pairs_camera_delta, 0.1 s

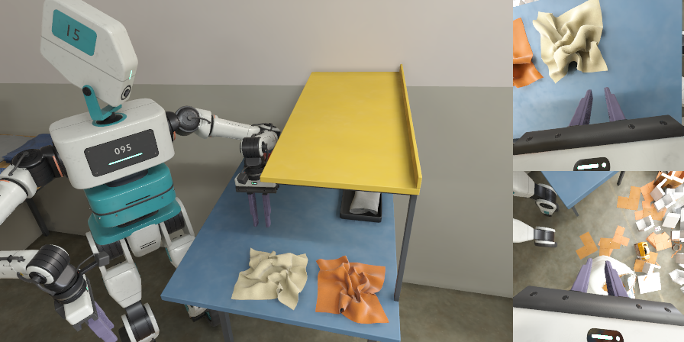R -356 389 882, 24 78 57, 50 41 -76, 30. L 18 166 1189, 11 91 39, -95 -1 31, 29. Base. Camera 841, -9 -85 -52

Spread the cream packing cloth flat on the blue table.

R: position x=-4 y=+4 z=-3 rotation rx=-0.5 ry=-4.0 rz=-1.1 | L: position x=-19 y=+16 z=-22 rotation rx=+0.4 ry=-1.3 rz=+2.1 | base forward=+0 left=+0 turn_left=+0.0
